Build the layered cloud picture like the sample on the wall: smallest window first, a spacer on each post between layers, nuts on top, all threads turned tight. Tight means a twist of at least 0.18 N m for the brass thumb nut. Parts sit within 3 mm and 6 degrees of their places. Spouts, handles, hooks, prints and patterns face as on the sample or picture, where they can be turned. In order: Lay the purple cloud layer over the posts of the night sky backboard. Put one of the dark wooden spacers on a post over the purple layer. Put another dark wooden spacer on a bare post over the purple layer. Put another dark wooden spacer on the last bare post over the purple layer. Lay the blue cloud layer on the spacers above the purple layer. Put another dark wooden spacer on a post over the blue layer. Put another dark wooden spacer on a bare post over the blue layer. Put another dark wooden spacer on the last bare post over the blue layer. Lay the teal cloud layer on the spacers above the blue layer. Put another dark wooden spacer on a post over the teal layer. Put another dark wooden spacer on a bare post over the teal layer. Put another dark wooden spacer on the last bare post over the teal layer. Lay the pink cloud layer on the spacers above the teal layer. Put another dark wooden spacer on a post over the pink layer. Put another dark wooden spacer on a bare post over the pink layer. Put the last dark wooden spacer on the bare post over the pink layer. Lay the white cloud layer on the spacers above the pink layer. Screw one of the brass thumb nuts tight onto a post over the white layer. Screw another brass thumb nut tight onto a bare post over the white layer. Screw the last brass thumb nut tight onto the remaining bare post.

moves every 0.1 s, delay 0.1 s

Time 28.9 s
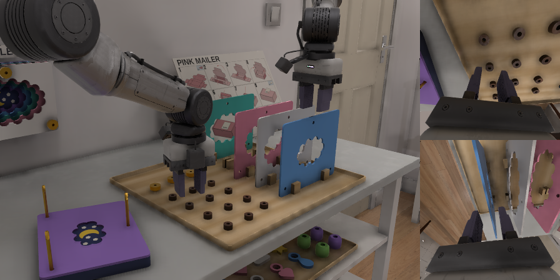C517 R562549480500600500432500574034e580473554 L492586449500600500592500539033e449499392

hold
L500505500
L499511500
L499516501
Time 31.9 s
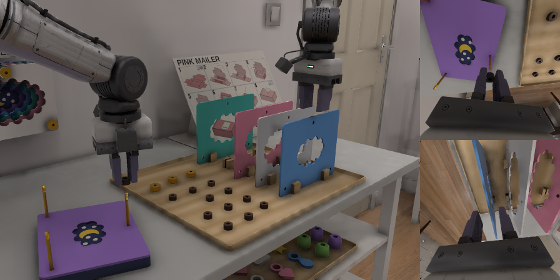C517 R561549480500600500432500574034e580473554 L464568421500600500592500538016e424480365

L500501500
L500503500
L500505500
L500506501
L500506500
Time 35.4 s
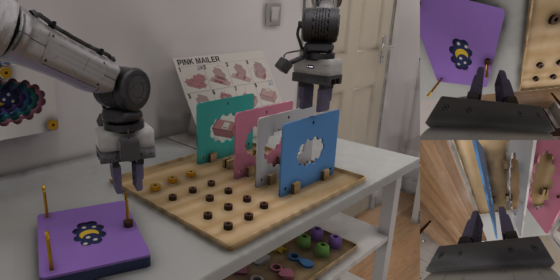C517 R561549480500600500432500574034e580473554 L466571425500600500592500538029e426482367

L522504549e519527536
L522518549e524529542
L521526546e525526543
L519530541e524522542
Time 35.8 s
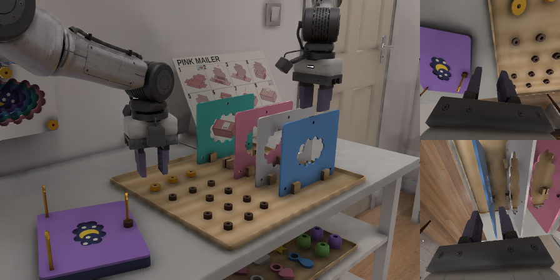C517 R561549480500600501432500574034e580473554 L476576447500600500592500538032e435495385

L517528536e522517539
L512522527
L508514517
L503507508
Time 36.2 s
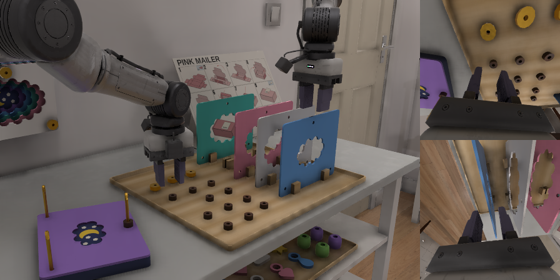C517 R562549480500600501432500574034e580473554 L481585459500600500592500538032e442500397

hold
hold
hold
L501505499
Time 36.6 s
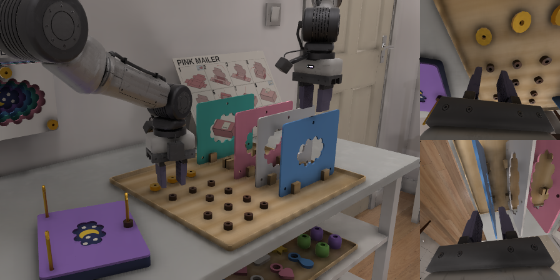C517 R561549480500600500432500574034e580473554 L481586460500600500592500538032e443501399

L501511499
L501516499
L501517500500500500468
L500513500
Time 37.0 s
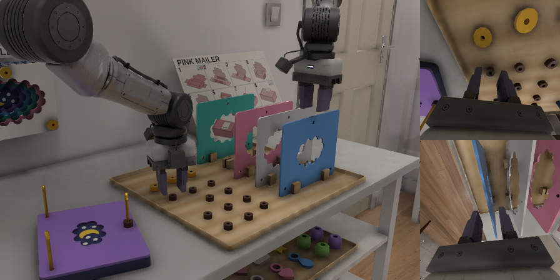C517 R561549480500600500432500574034e580473554 L481591459500600500592500538032e444501401

L500508500
hold
hold
hold
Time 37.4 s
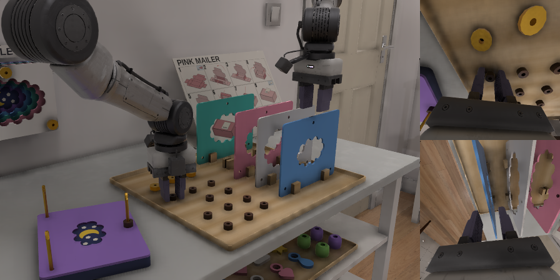C517 R561549480500600500432500574034e580473554 L482594459500600500592500538018e446502402

hold
hold
hold
L500493500
L499484500
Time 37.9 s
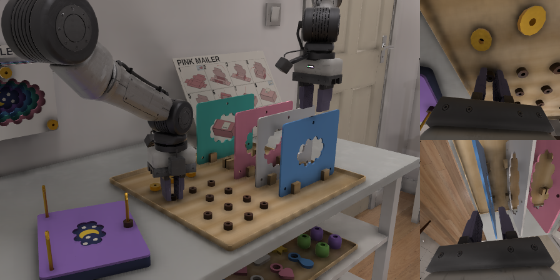C517 R561549480500600500432500574034e580473554 L482594459500600500592500538016e446502402

L496471498e487496487
L492462496e482493482
L484456492e478491477
L477457488e474488474
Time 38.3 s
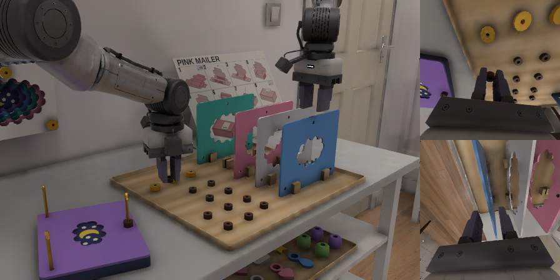C517 R561549480500600500432500574034e580473554 L479581459500600500592500538016e441500397

L467465483e470485473
L459475480e467481473
L454487477e466479474
L452495475e467477475
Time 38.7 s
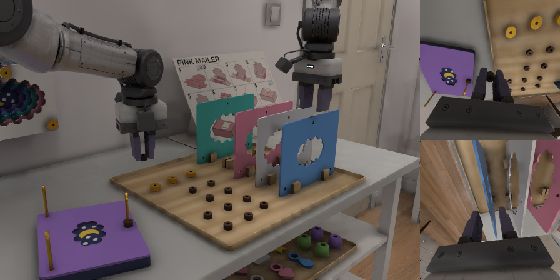C517 R561549480500600500432500574034e580473554 L465567451500600500592500538016e429494386

L451500475e469476477
L451502475e472475479
L451503475e474475481
L452502475e476475482
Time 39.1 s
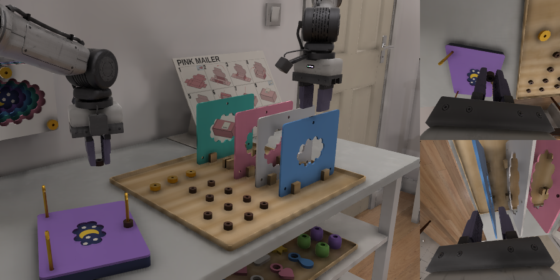C517 R561549480500600500432500574034e580473554 L443567439500600500592500538016e414481374

L455502477e478476485
L460501480
L471501485
L481501490
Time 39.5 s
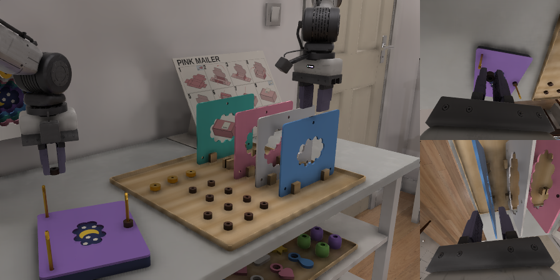C517 R561549480500600500432500574034e580473554 L427568431500600500592500538016e407474369

L491501495
hold
hold
hold
L501501500
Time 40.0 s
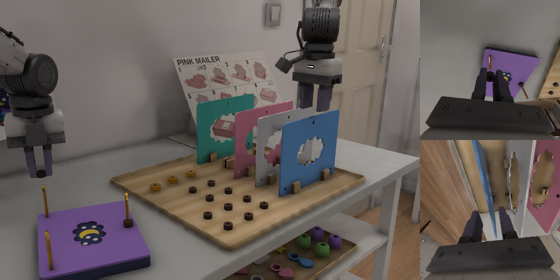C517 R561549480500600500432500574034e580473554 L424568429500600500592500538016e405471368

L501503500
L501505500
L501506500
L500506500
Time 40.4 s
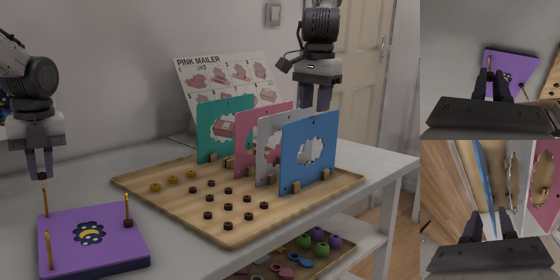C517 R561549480500600500432500574034e580473554 L424569429500600500592500538016e406472368

L500505500
L500505500
L500505500
L500506500
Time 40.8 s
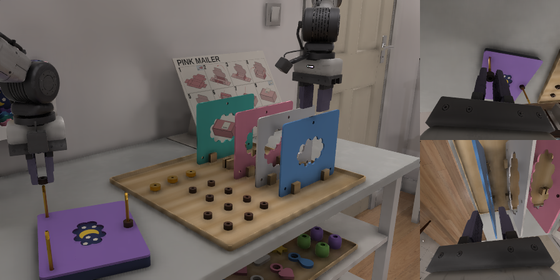C517 R561549480500600500432500574034e580473554 L424572429500600500592500538016e406473369

L500506500
L500504500
hold
hold
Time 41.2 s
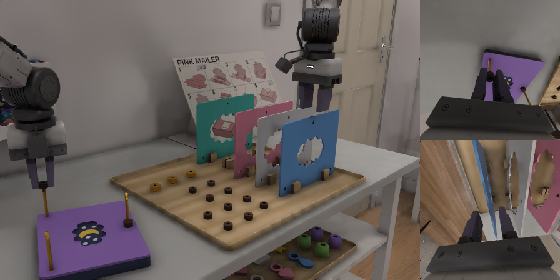C517 R561549480500600500432500574034e580473554 L424574429500600500592500538016e407474370

L500507500
L500514500
L501522501
L500527500
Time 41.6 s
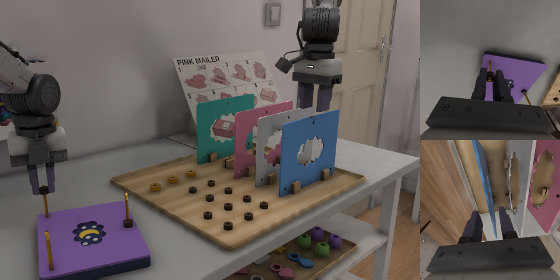C517 R561549480500600500432500574034e580473554 L424578429500600500592500538016e408475371

L500527500
L500523500500500500510
L500514500500500500509
L500507500
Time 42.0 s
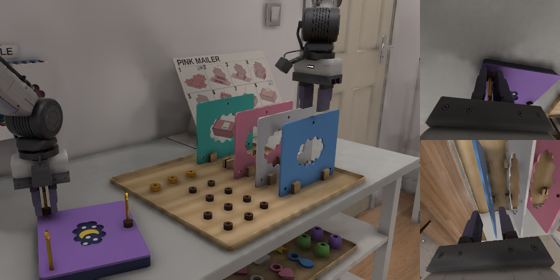C517 R561549480500600500432500574034e580473554 L424588430500600500592500538016e411481376

hold
hold
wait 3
L500492500
L500482500
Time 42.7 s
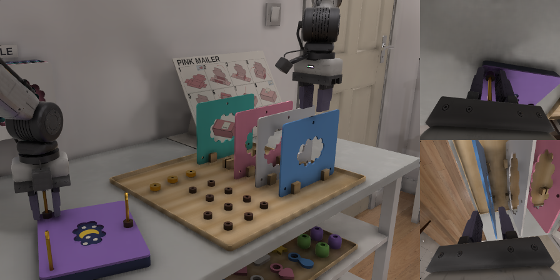C517 R561549480500600500432500574034e580473554 L424589429500600500592500538025e412482377

L500467499e488483486
L503458500500500500507e486480483
L515460502
L532470503
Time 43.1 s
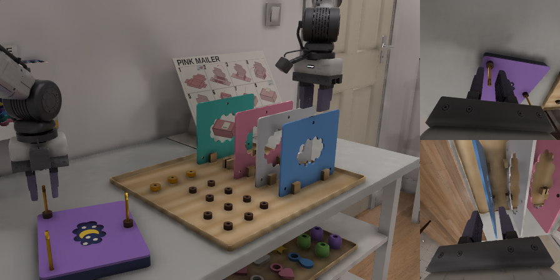C517 R561549480500600500432500574034e580473554 L425575430500600500592500538025e407474370

L548484505
L556494506
L559499507
L559500506
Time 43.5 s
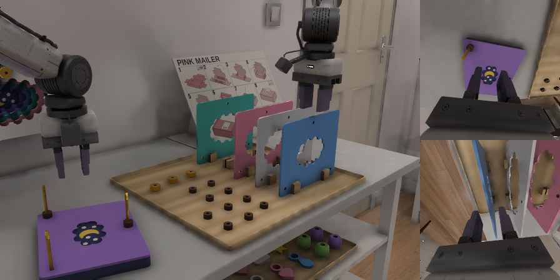C517 R561549480500600500432500574034e580473554 L441569431500600500592500538032e414478369

L558500506e532520508
L558500506e533519510
L557503506e535519511
L557508505e538518512
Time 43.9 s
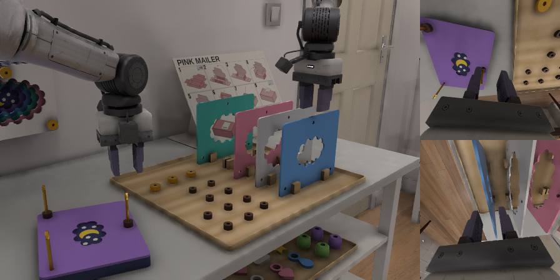C517 R561549480500600500432500574034e580473554 L466569434500600500592500538032e427486372

L554517505e539518515
L550525505e539516519
L544530505
L538530505
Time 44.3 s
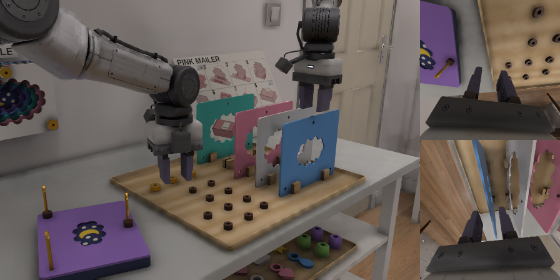C517 R561549480500600500432500574034e580473554 L488575437500600500592500538032e443494378

L527524503
L517516502
L508508500
hold
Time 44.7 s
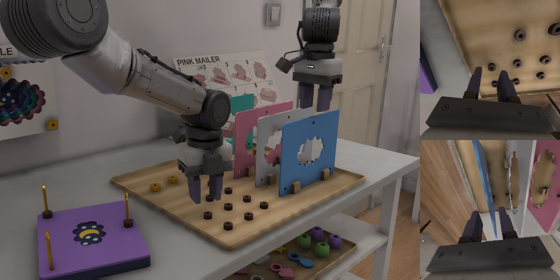C517 R561549480500600500432500574034e580473554 L501586438500600500592500538032e455497386

hold
hold
R500507500 L500505500
R500515500e494507499 L500511500
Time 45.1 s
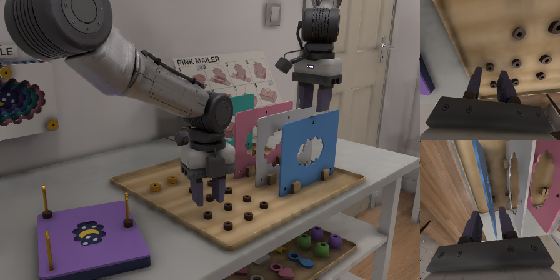C517 R561549480500600500432500574034e580473554 L501586438500600500592500538032e455497386

R499521500 L500516500
R500522500500500500466 L499517500500500500468
R501516500 L500513500
R500509500 L500508500
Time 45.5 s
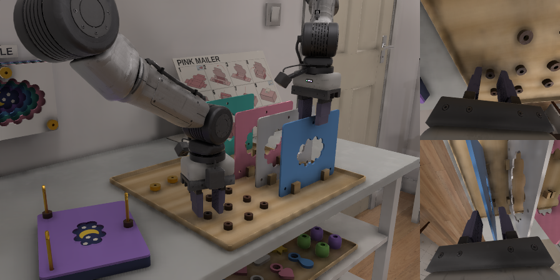C517 R562557480500600501432499574034e577476552 L501593438500600500592500538032e456498389

hold
L500501500
hold
hold
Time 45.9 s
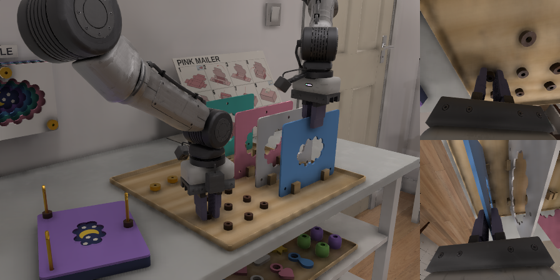C517 R561559480500600500432500574005e577477552 L501594438500600500592500538016e457499390

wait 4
L501501500
hold
hold
L501493500
L500484499e493497493
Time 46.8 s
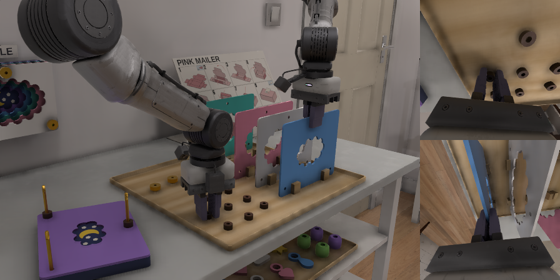C517 R561559480500600500432500574004e577476552 L501594438500600500592500538016e457499390

L496471497e487494485
R500499500 L491462493e483491477
R500493500 L485456487e479487470
R499485499 L479456481e475484468
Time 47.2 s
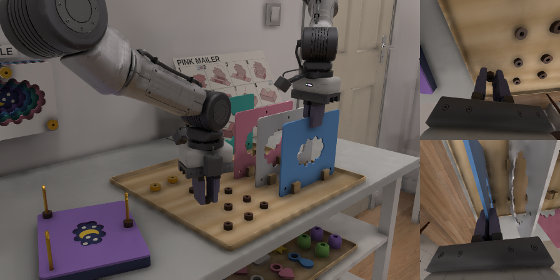C517 R561559480500600500432500574004e577476552 L500583437500600500592500538016e453496384

R496476496 L470465476e470480467
R489472490 L464475470e467477468
R477480479 L459487466e465474470
R466493469 L458495464e466473473
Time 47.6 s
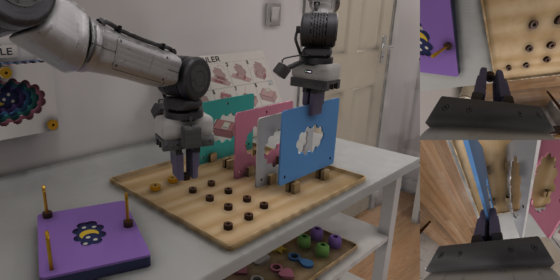C517 R558548478500600500432500574004e578476551 L487567426500600500592500538016e437486367

R460499464 L457500464e468472476
R460500464 L457501465e469471479
R460500464 L458502465e471470481
R460499464 L458502465e473470482
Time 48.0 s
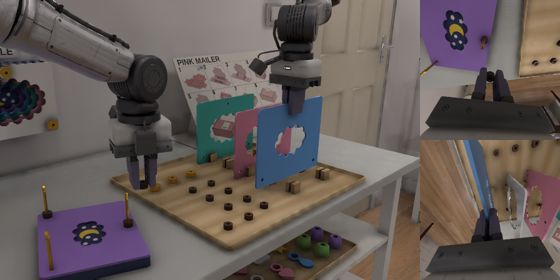C517 R544548465500600501432500574004e572485540 L471567412500600500592500538016e427477359

R460499464499500500500 L458502464e475470484
R460499465 L458502465e477470486
R463499467 L460501467e481472489
R467499470 L465501470e484476491
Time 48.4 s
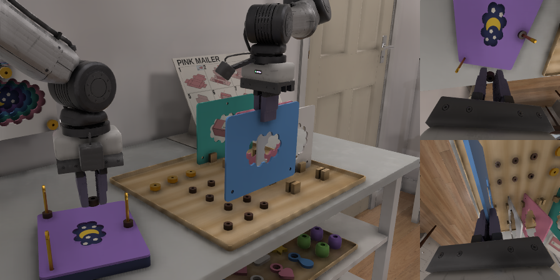C517 R528548450500600500432500574004e562494523 L454568397500600500592500538016e417464353

R476499478 L474501478
R484500487 L484501487
R493500494 L493500494
hold
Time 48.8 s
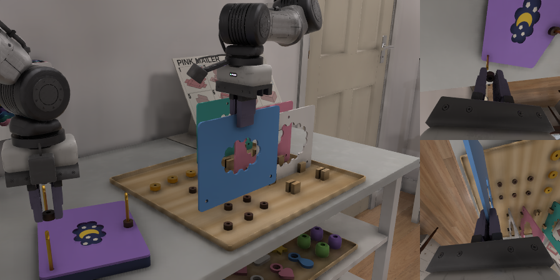C517 R517547440500600500432500574004e555498512 L442568387500600500592500538016e411456350

hold
hold
hold
L500501500
L500503500
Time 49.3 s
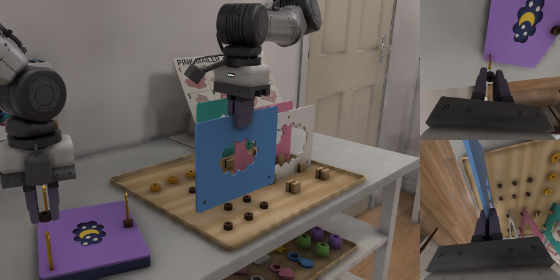C517 R517547439500600500432500574004e554498512 L442568387500600500592500538016e411456349

L500504500
L500505500
L500506500
L500506500
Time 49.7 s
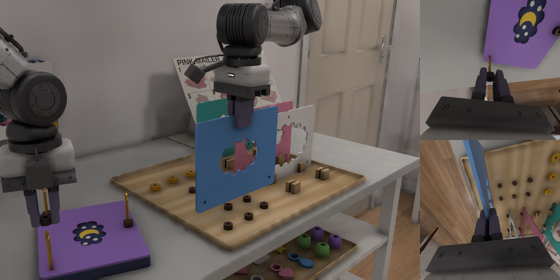C517 R517547439500600500432500574004e554498512 L442570387500600500592500538016e412457350

L500505500
L500505499
L500505499
L500506500
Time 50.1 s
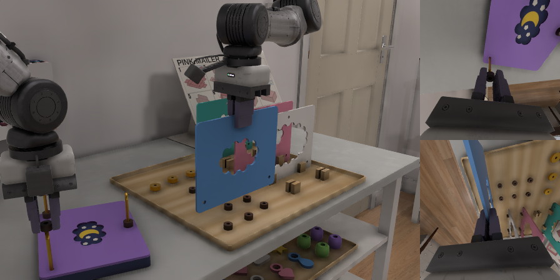C517 R517547439500600500432500574004e554498512 L442572387500600500592500538016e412458351

L500505501
hold
L500501499
hold
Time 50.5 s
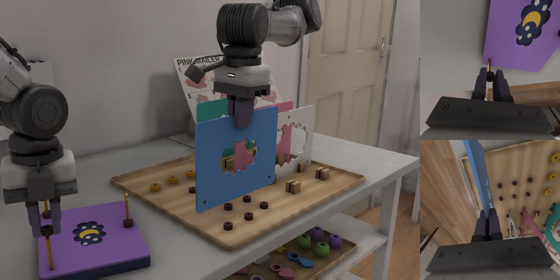C517 R517547439500600500432500574004e554498512 L442574387500600500592500538016e413460351

L500500500
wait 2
L500507500
L500514500
L500522501
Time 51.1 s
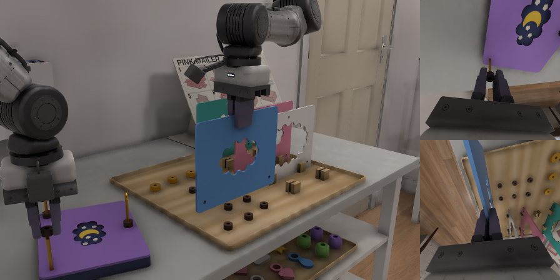C517 R517547439500600500432500574004e554498512 L442575387500600500592500538016e413461351

L500526500
L500527500
L500523500500500500510
L500515500500500501509
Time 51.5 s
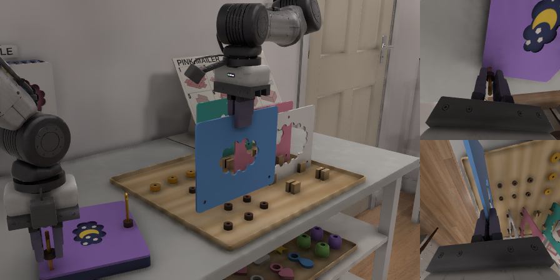C517 R517547439500600500432500574004e554498512 L442585387500600500592500538016e417468355

L500507500
L500502499500500500500
hold
L500500500
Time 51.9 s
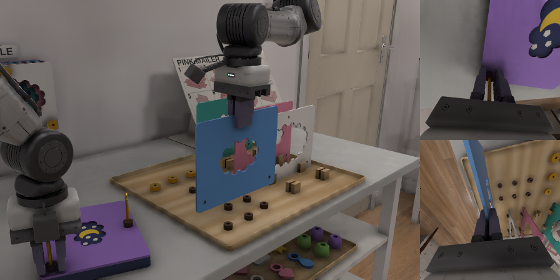C517 R517547439500600500432500574004e554498512 L442589387500600500592500538023e419470357

hold
hold
hold
R498500503499504499500 L500492500
R495500506498508499500 L500484500e491489495
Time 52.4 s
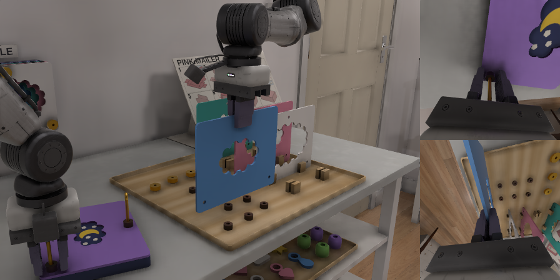C517 R517547439500600500433500574004e554498512 L442589387500600500592500538025e419470357

R491500510496514498500 L499472499
R488500514494519497500 L500464502500500500540
R486500517492524497500e508496513 L502462509501500498540
R484500519491526497500 L504466520502499495540
